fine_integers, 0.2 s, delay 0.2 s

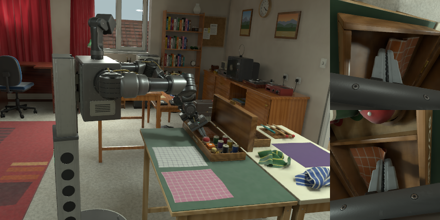R 680 -44 38, 52 -8 -85, -84 14 -52, 2. L 713 148 38, 52 -8 -85, 84 -14 53, 2. Base. Camera -172 -1456 642, 37 89 -27, 93 -37 5
68010,-4422,3829,-17576,20810,-5849,195,71279,14780,3841,20422,17305,4961,206,0,0,0

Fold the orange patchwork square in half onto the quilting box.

67177,-4313,3248,-17584,20824,-5847,304,70522,14897,3276,20433,17308,4951,496,1,0,0
